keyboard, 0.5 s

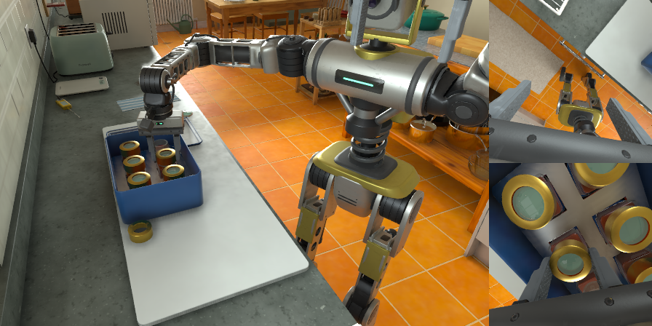R -215 516 836, 0 100 0, -100 0 -8, 52. L 206 134 499, 0 100 0, -74 0 67, 110. Base. Camera 615, 0 54 84, 100 1 0

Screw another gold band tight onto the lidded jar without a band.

R> r2 z11
